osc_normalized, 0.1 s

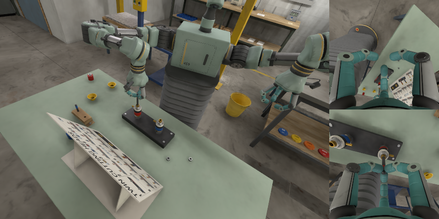R 395 -216 178, 0 0 -100, -56 -83 0, 4, tips 0 -10 132, 9 4 132, -9 5 132. L 344 349 315, 0 -1 -100, 76 65 -1, 29, tips 0 22 133, 19 -11 132, -20 -11 132. Base. Camera 924 16 685, -70 -11 -71, -29 95 13

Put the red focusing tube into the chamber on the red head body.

[0.002, -0.001, -0.005, 0.000, 0.000, 0.000, 1.00, 0.000, 0.000, 0.000, 0.000, 0.000, 0.000, 0.000, 0.000, 0.000, 0.000, 0.000, 0.000, 0.000, 0.000, 0.000, 0.60, 0.000, 0.000, 0.000, 0.000, 0.000, 0.000, 0.000, 0.000, 0.000, 0.000, 0.000, 0.000]
